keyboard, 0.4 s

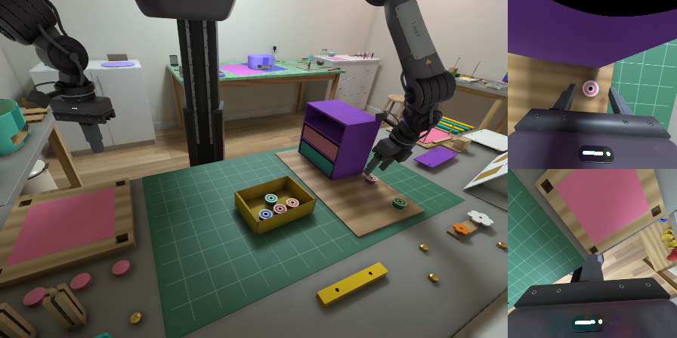R -374 293 506, 0 100 0, -100 0 6, 0. L 412 396 617, -13 96 24, 90 1 44, 63. Base. Camera 455, 3 56 83, 100 -5 0

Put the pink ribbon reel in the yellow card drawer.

L> a1 f34 s2 x32
